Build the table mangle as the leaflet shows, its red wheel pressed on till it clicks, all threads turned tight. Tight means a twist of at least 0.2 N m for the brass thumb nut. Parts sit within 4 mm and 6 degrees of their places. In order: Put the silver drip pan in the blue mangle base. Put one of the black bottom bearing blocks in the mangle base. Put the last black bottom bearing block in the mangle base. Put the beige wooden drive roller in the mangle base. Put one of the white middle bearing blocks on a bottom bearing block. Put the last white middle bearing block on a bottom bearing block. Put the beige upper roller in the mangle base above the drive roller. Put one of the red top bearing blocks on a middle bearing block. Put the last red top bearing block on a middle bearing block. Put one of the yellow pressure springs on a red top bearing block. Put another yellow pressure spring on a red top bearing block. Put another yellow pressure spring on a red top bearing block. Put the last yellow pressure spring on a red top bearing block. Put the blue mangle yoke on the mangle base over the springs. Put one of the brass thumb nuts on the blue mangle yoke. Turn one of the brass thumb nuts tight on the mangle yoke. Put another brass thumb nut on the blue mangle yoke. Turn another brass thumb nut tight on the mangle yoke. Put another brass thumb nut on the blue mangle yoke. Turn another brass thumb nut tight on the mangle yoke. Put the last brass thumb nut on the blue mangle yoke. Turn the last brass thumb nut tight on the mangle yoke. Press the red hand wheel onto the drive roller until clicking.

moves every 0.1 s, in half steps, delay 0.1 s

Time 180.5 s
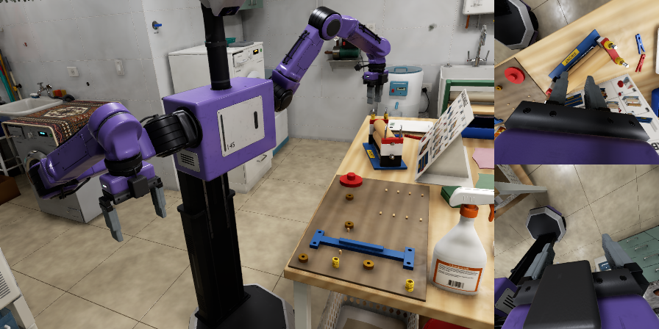C525 R435602401500600500432500426094e372588440 L625607611500600501588500548033e563519565

L444542361499526502500e450476426
L444544361499526502500e451482432
L446544362499526502500e452486434
L449540373499524502500e456490443
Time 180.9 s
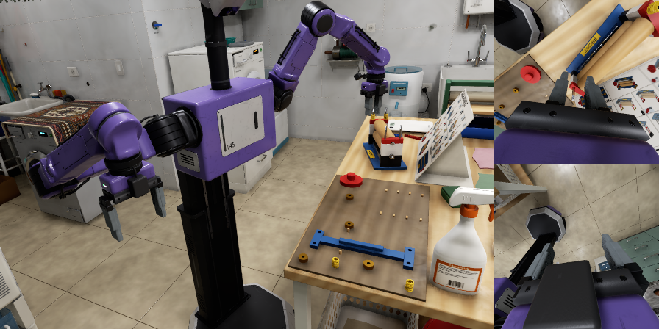C525 R435602401500600500432500426094e372588440 L617613589500600501594500535033e555515553

L457536389499522502500e460492453
L465526414e469496465
L475518438e476498473
L484508463e484498484
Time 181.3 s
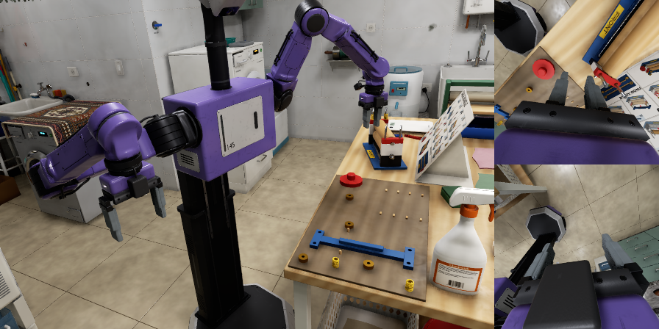C525 R435602401500600500432500426094e372588440 L610619571499600501597500523033e548514544

L492504482e492498493
L497502494498500499500e497498498
hold
L500500500
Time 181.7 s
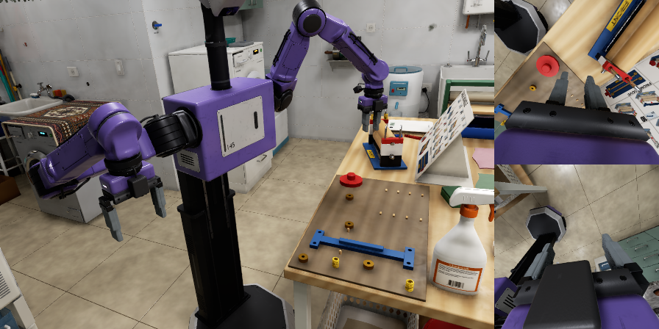C525 R435602401500600500432500426094e372588440 L608620566499600501597501522033e546513542

hold
B500500496
L500500500 B500500483
L501500498 B500500464
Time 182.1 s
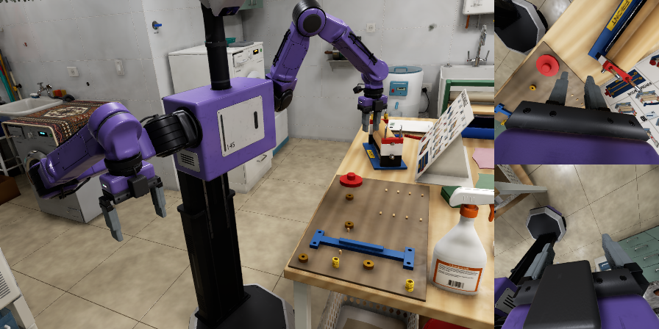C525 R434602401500600500432500426094e372588440 L608620566500600500598500522033e546513542

R496500500 B500500447
L498498495 B500500437
B500500434
B500500436
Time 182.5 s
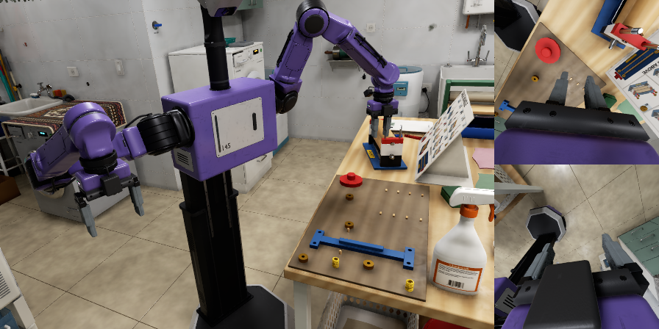C525 R417602407500600500423500436094e360588453 L612620546500600500600500509033e547513531

B500500445
B500500459
L501502503 B500500478
R503500499
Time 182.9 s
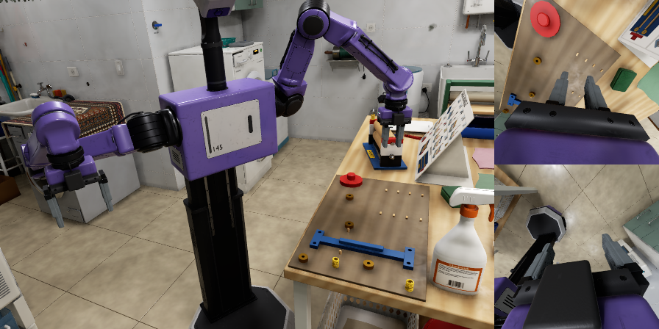C525 R398602416500600500414500449094e349588471 L612620522500600501600500493033e546513517

R504500500 L503502504
hold
L501500503
hold
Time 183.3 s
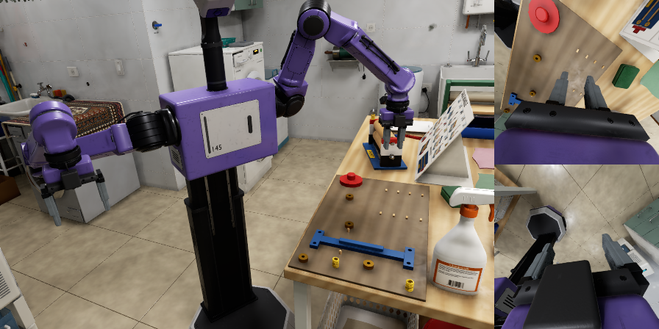C525 R397602417500600500413500450094e349588472 L612620520500600501600500492033e546513517

hold
hold
hold
L496498482500504500500
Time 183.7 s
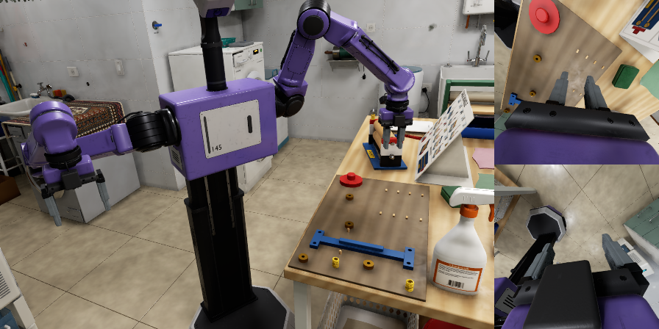C525 R397602417500600500413500450094e349588472 L612620521500600501600500492033e546513517

L490496460500508500500
L482490430500514500500
L475484406500520500500
L469478382500524500500
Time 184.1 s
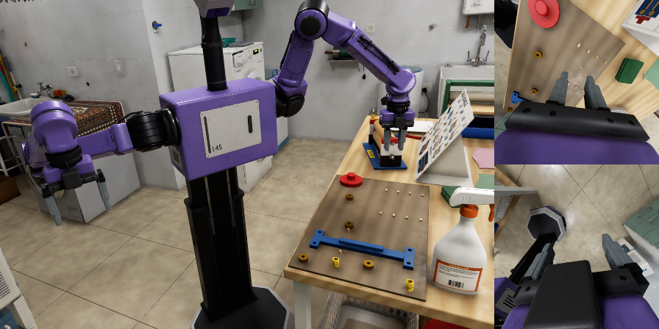C525 R397602417500600500413500450094e349588472 L611619514500600501599500487033e544513515

L465474366500528500500e457508467
L462474358500530500500e458512465
L463474353499530502500e465514464
L461474352499530502500e473516467
